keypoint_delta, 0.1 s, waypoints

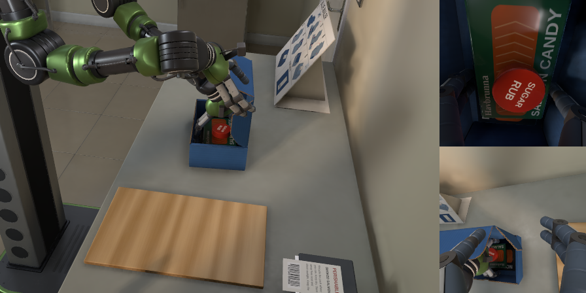R 92 492 889, 67 72 20, 2 24 -97, 84, tips 0 -51 146, 12 49 147, -12 50 147. L 47 734 1045, 0 100 -1, 100 0 -4, 112, tips 0 63 146, 12 -67 147, -12 -66 147. Base. Camera 757, 4 59 81, 100 -7 0

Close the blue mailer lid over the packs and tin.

R500500499499498506500501498t500500500i500500500m500500500 L500492500504499500495499501t500500500i500499500m500498500 B500500500
